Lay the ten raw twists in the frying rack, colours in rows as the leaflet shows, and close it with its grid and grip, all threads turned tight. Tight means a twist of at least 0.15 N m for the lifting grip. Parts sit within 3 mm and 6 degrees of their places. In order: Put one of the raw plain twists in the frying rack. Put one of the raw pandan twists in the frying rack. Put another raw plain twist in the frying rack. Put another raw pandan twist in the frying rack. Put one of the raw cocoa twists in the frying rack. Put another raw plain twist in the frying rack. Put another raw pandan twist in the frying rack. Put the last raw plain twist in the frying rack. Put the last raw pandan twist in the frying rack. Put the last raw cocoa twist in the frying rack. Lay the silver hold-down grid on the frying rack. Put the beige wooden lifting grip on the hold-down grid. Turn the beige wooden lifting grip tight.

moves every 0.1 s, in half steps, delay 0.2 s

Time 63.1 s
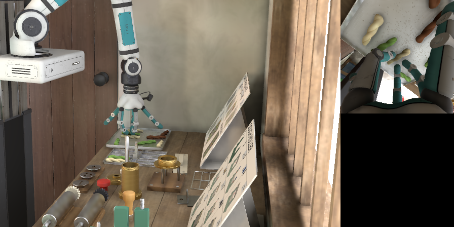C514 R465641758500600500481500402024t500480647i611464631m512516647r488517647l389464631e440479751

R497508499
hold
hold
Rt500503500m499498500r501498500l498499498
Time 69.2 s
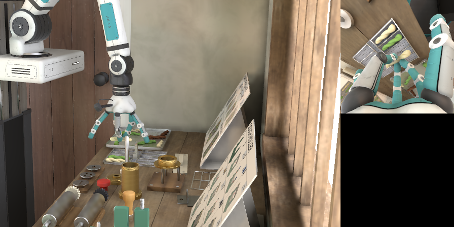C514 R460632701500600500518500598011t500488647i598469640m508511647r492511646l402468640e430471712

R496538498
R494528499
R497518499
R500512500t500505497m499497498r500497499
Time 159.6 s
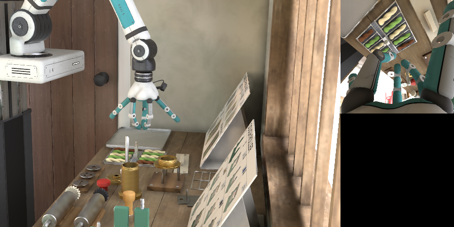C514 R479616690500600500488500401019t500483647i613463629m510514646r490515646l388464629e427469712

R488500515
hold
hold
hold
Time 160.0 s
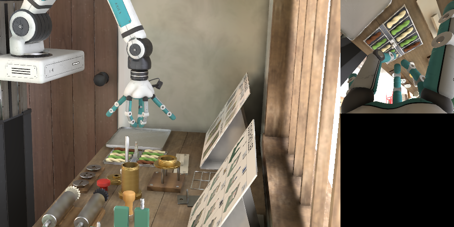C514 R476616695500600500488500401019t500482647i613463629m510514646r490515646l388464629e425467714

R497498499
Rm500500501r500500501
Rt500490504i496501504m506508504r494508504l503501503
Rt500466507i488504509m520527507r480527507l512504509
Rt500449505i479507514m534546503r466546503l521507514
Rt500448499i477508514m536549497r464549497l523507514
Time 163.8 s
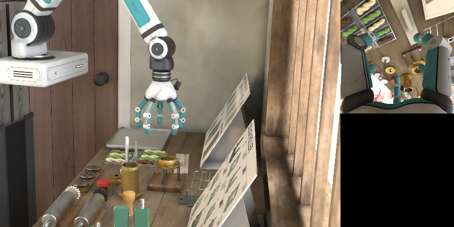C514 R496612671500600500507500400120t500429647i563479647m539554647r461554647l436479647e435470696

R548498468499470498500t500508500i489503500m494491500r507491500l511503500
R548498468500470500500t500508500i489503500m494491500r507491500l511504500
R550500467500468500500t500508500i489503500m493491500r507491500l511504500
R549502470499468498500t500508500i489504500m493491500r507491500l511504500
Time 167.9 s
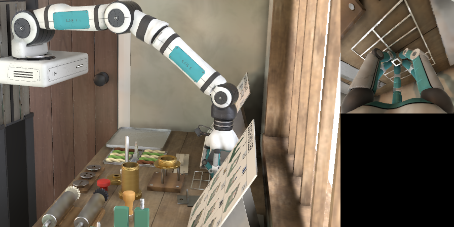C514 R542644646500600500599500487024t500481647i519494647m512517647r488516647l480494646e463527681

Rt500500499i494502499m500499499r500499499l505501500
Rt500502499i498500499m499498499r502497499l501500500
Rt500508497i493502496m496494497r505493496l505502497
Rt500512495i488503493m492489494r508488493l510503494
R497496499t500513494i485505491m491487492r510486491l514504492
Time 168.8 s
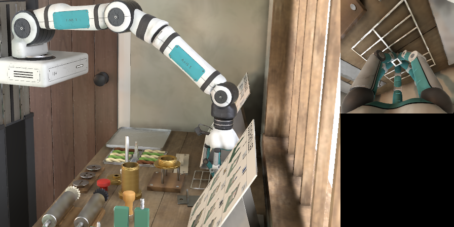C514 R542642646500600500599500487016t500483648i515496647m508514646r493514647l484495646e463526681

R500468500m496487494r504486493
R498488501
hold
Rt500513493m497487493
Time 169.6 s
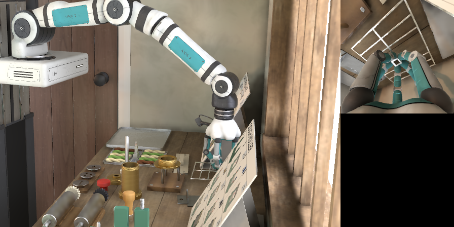C514 R542635646500600501599500487016t500483648i515496647m508513646r492513647l484495646e462520681

R479420504
R465418508
R452426510
R438440514i485504492m499487494r502486493
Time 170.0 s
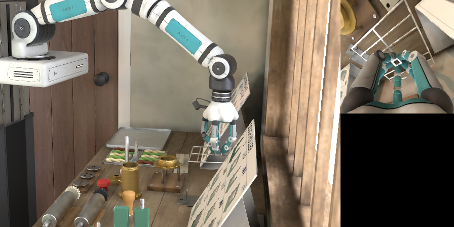C514 R539620646500600500599500487016t500483648i515496647m508513646r492513647l484495646e459508683

R424456518
R408474522498498501500
R396486529
R389494540i485504491m499487494r501486493
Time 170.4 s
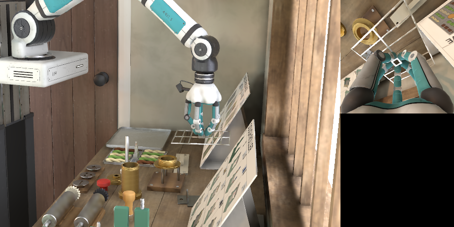C514 R525608650501600500599499487016t500483648i515495647m509513646r492513647l484495646e449490686

R389496552501500502500
R395498567
R408498580
R421498593501498502500
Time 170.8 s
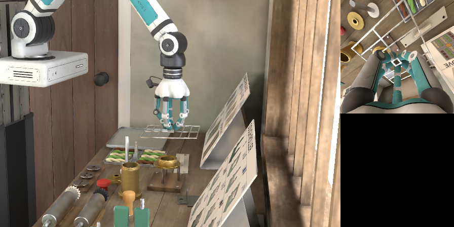C514 R501607660501600499599499488016t500483648i515495647m509513646r492513647l484495646e437474691

R431500601m500487495r500486494l514504492
R440508598
R448516591
R458530577
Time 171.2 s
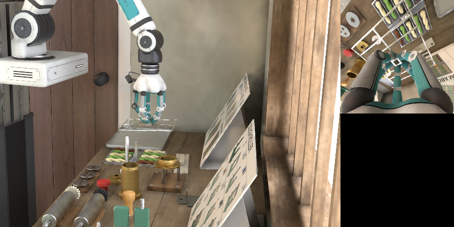C514 R484608681500600499599500489016t500483648i515495647m509513647r491513647l484495646e427464700

R468542559
R476554541
R485558526
R491548512502498499500
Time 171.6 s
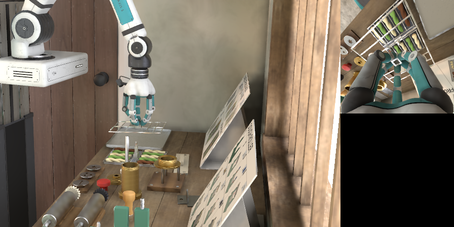C514 R476616696500600499599500488016t500483648i515495647m509513647r491513647l484495646e427463707

R495534503
R496518500
hold
hold
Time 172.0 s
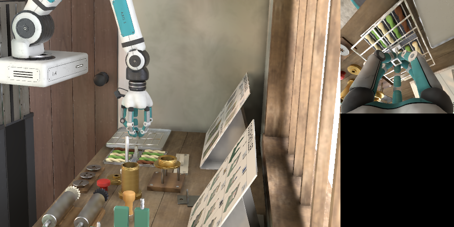C514 R474626699500600500599500489016t500483648i515495647m509513647r491513647l484495646e436469707

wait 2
R499502498
R499506498
R497508499
R497508499
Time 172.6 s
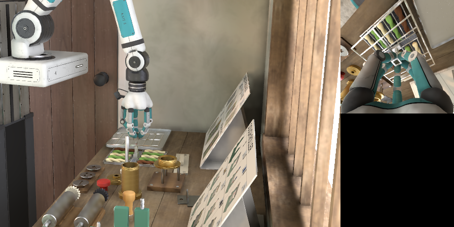C514 R474627699500600500599500489016t500483648i515495647m509513647r491513647l484495646e437469706

R497508499t500514492r501487494l514503492
R497510499
R497510499
R497508499
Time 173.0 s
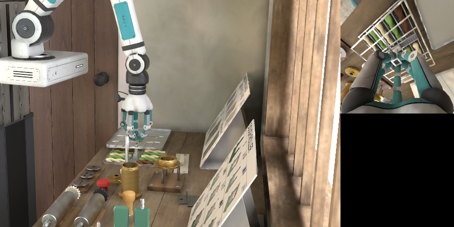C514 R474629699500600500599500489016t500483648i515495647m509513647r491513647l484495646e439471706

R497508499
R499508498
R499510498
R497510499
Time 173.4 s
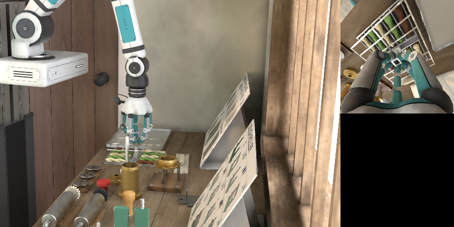C514 R474632699500600500599500489016t500483647i515495647m509513647r491513647l484495646e441473706

R497508499
R497508499
R497510499
R498510501i484503491m500488494r500488495
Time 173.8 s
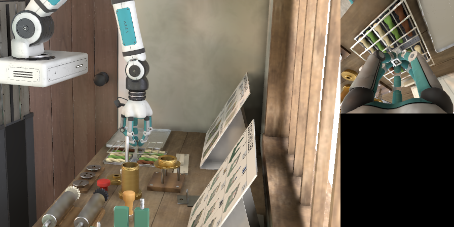C514 R474634699500600500599500489016t500483647i515495647m509513647r491513647l484495646e443475705

R498508501
R497510499
R497510499
R497508499
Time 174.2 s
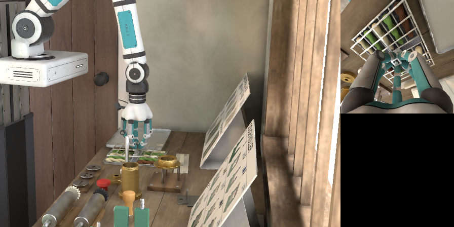C514 R474636699500600500599500489016t500483647i515495647m509513646r491513647l484494646e444476705

hold
hold
R497500499
hold
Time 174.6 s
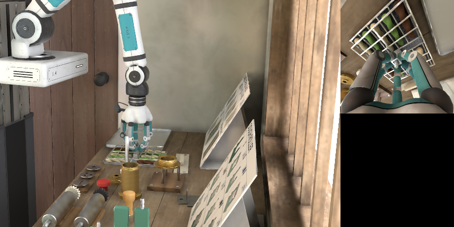C514 R474638699500600500599500489017t500483647i515495647m509513646r491513647l484494646e446478705

Rt500510495i489502494m499493497r502492496l510502494
Rt500503498i497501498m500498499r500497499l503501498
Rt500499500i501500500m501500500r499500500l499500500
Rm501500500r499500500
Rt500499500m501500500r499500500
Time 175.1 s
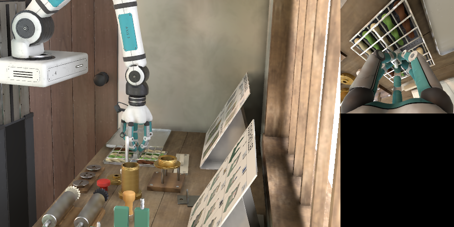C514 R474638699500600500599500489018t500482647i515495647m508514646r491514647l483494646e446478704

Ri501499500m501500500r499501500l499499500
Rt500497500i503498500m503502500r498502500l497499500
Rt500493499i508497499m506506499r494506499l493497499
Rt500494499i506498500m506506500r495505499l494498500
Rt500497499m503503500l496499500
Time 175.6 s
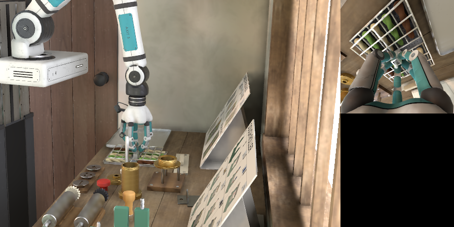C514 R474639699500600500599500489022t500480648i517494647m510516647r490515647l481494646e446478704

R499494498r499501500l500500501
R499480498t500501500
R498462497
R497446488
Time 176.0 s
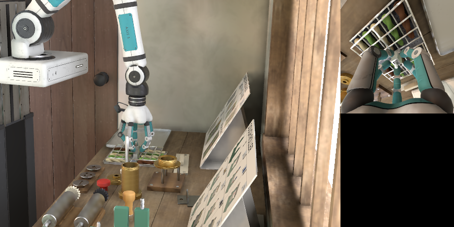C514 R474638699500600500599500489034t500475647i523492647m515520646r485520646l476492646e446478705

R496436479t500498500i503499500m501502500r499502500l498499500
R498432466t500494500i506498500m503505500r497505500l494498500
R499434453t500492500i508498500m505506500r496506500l492498500
R499442437i506498500
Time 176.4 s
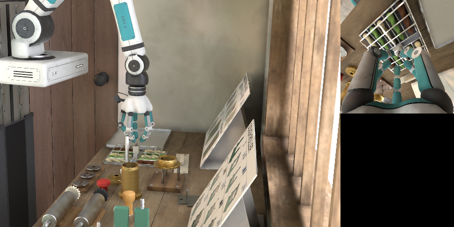C514 R474627697500600500599500489034t500475647i523492647m515520646r485520646l477492647e437470705

R499448423500496500500
R500456408498484501500
R499466395498472501500
R499476383500460500500
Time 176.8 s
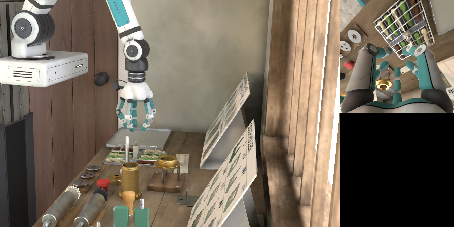C514 R474614684501600500600499491048t500467647i531490647m519526646r482526646l469490647e426463701

R499482376500452500500
R499490372498448501500
R499496369498448501500
R499498369497448499500
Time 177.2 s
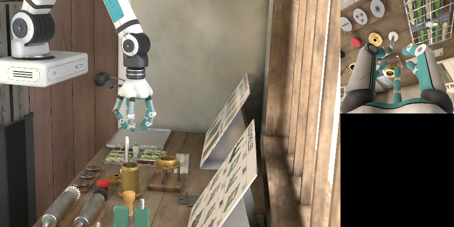C514 R475608658500600501598499519049t500467647i531490647m519526646r481526646l469490647e423464691

R500498371497448499500
R500498371497448499500
R500500371497448499500
R499502372498448501500
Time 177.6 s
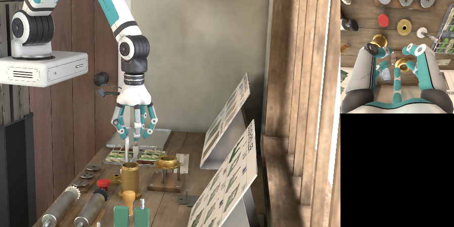C514 R475608629500600501583499556049t500467647i531490647m519526646r481526646l469490647e424471678

R499504372498448501500
R500508371497448499500
R501512375499448498500
R501522387499448498500
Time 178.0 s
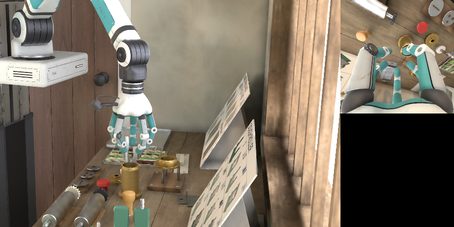C514 R476608600499600501554500584049t500467647i531490647m519526646r481526646l469490647e426483663

R500532401497452499500
R501540425497472499500
R499542449497490499500
R500538474
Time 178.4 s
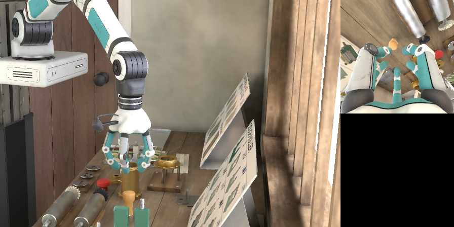C514 R476614574500600501518499598049t500467647i531490647m519526646r481526646l469490647e427502649

R501530490
R500516500
R499504503
hold
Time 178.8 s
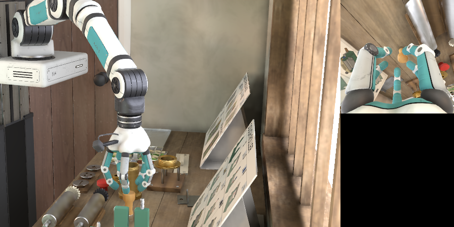C514 R476622566500600500514500599049t500467647i531490647m519526646r481526646l469490647e428515644

hold
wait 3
R500496504
hold
hold
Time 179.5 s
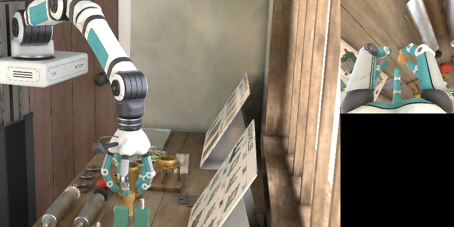C514 R476623566500600500514500599049t500467647i531490647m519526646r481526646l469490647e428515644

R497500507
R495504522
R494512539
R497520533
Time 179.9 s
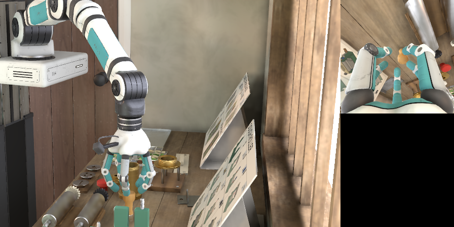C514 R476623567500600500514500599049t500467647i531490647m519526646r481526646l469490647e428515645

R499526517
R500528507
R498526504
R497514502
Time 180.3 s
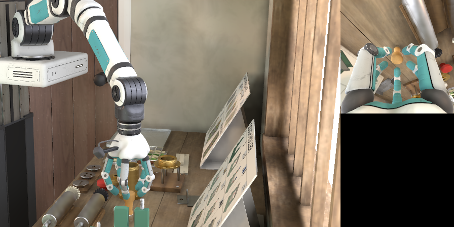C514 R476629573500600500514500599049t500467647i531490647m519526646r481526646l469490647e429512646

hold
R499496503
Rt500504500i496501500m498498500r502497500l504501500
Rt500505500i495502500m497497500r503496500l505501500
Rt500505500i495502500l505501500
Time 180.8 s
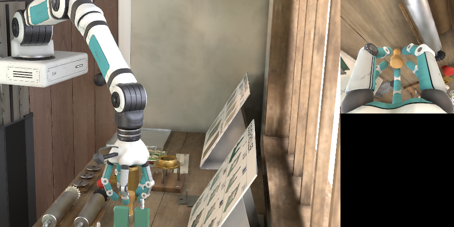C514 R476632573500600500514500599049t500467647i531490647m519526646r481526646l469490647e429514645

Rt500505500i494502500m497497500r503496500l505502500
Rt500505500i494502500m498496500r503496500l505502500
Rt500505500i494502500m498496500r503496500l505502500
Rt500505500i494502499m498496500r503496500l506502499
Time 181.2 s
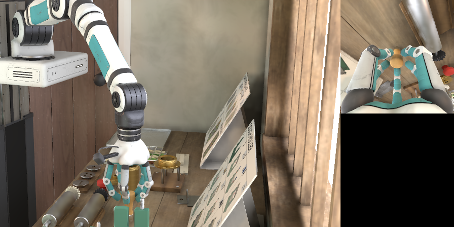C514 R476632573500600500514500599039t500473647i526492647m517523646r484522647l474491647e429514646

Rt500505500i494502499m497497500r503496500l506502499
Rt500500499i499500500m497497501r500499500l501500500
Rt500499499i499500499m497496500
Rt500504499i494501498m498498499r503495498l505501498
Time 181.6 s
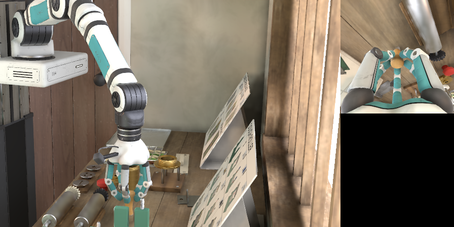C514 R476631573500600500514500599030t500478647i521494647m514519646r487519647l479493647e429514646

Rt500509497i489504495m496494496r507491495l511504495
Rt500510496i487504494m495493494r508490494l514505493
Rm494492495r508490494
R499492503l512503494
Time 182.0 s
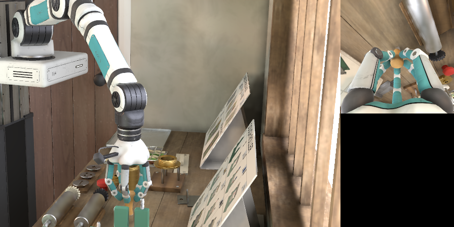C514 R476631573500600500514500599027t500479647i520494647m513518647r487518647l479493647e429514646

R499482503r507489494
R498470501i487503493m494491495l512503494
R498456501
R498460504t500509496i486503493r508489493l513504493
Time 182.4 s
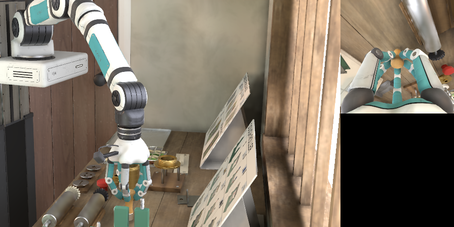C514 R476630573500600500514500599027t500480646i520494647m513518646r487518647l480494647e429513646

R499478503m494491494r508488493
Rm494490494l514504493
hold
hold
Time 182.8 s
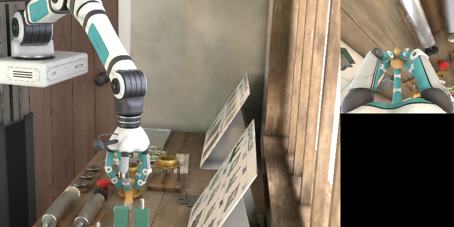C514 R476623573500600500514500599026t500480647i520494647m513517646r487518647l480494647e428508647

R499476506
R499452510
R502436522500494500500
R504436540500486500500
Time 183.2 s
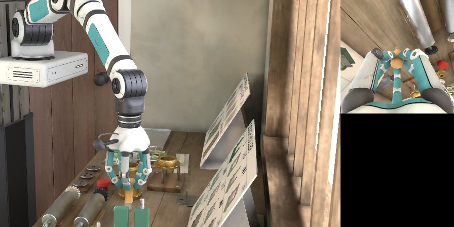C514 R476622573500600500514500599026t500479647i520494647m513517646r487518647l480494647e428507647

R507442557500480500500
R511452571500474500500
R513464590500470500500
R514474607502470499500
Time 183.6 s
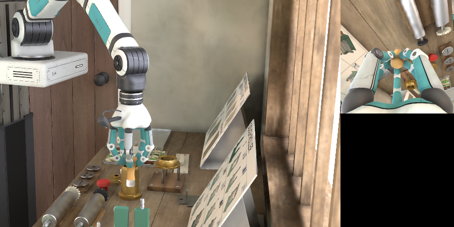C514 R477609581500600499505501600026t500479647i520494647m513517646r487518647l480494647e427495654

R514484618503470501500
R515492624501470502500t500511495i484504492m493489494r509487493l516505492
R512496626500470500500i483504491m492489493r510486492l517505491
R508498627502470499500
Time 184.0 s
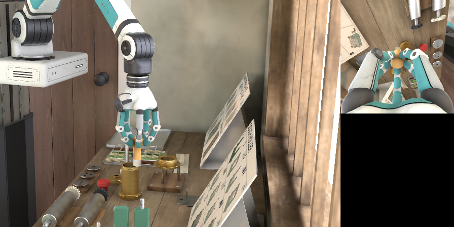C514 R480603603500600500481500598026t500479647i520494647m513517646r487518647l480494647e426481666

R504498624503470501500
R499498625501470502500
R495498625500470500500
R492498625502470499500
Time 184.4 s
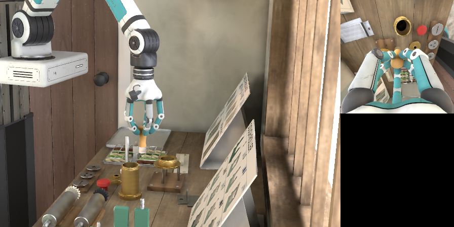C514 R482603631500600500459500591026t500480647i520494647m513517646r488518647l480494647e426471680

R487498623502470499500
R482498624502470499500
R479500623503470501500
R478506621503470501500
